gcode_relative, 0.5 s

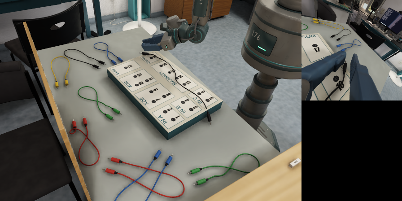R 604 -220 865, 65 -62 -44, -63 -76 16, 17. Base. Camera 941 641 1402, -28 -66 -70, -93 37 3

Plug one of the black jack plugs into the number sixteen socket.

G91 G1 X0.2 Y1.2 Z-14.6 A-0.2 B-4.1 C4.9 S17.0
